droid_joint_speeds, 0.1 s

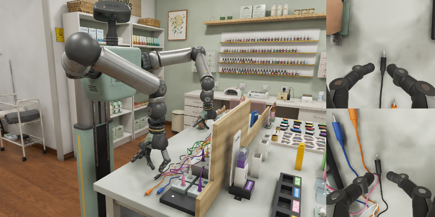R joints 106 39 -125 113 -62 1 -18, 471 -209 897, 0 0 -100, -100 1 0, 19, tips 0 -20 145, 23 103 129, 0 17 147, -23 100 131. L joints 108 43 -136 109 -76 -10 -28, 471 400 896, 1 42 -91, 100 -1 0, 19, tips 0 19 145, 23 -102 130, 0 -18 146, -23 -103 129. Torso joints 765. Base. Camera 915 -890 1323, -51 83 -23, 85 53 1

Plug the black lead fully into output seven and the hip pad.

[-0.16, -0.05, -0.06, -0.11, 0.11, -0.10, -0.23, 0.85, 0.000, 0.000, 0.000, 0.000, 0.000, 0.000, 0.000, 0.000, 0.000, 0.000, 0.000, 0.000, -0.17, -0.03, -0.02, -0.13, 0.11, -0.09, -0.05, 0.85, 0.000, 0.000, 0.000, 0.000, 0.000, 0.000, 0.000, 0.000, 0.000, 0.000, 0.000, 0.000, -0.001, 0.000, 0.000, 0.00]
